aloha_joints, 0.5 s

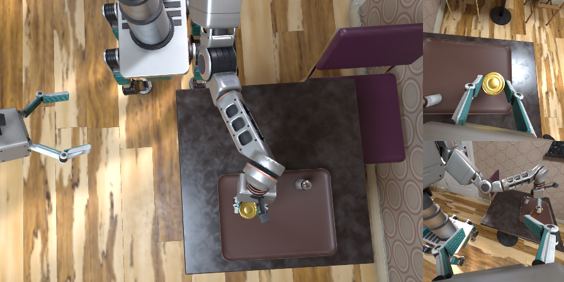R joints 76 38 -56 91 -86 98 -100, 525 -85 380, -24 80 -56, 88 42 23, 144. L joints 55 -6 22 65 134 109 120, 788 333 142, 46 -7 -89, -15 -99 0, 58. Torso joints 293. Camera 664 234 1125, -9 0 -100, 6 100 -1
[0.952, -0.108, 0.385, 1.141, 2.347, 1.894, 2.097, 0.40, 1.326, 0.671, -0.976, 1.581, -1.492, 1.711, -1.737, 1.00, 0.293]

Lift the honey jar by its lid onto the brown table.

[0.889, -0.102, 0.364, 1.285, 2.311, 2.014, 2.039, 0.31, 1.325, 0.673, -0.975, 1.586, -1.492, 1.709, -1.734, 1.00, 0.293]
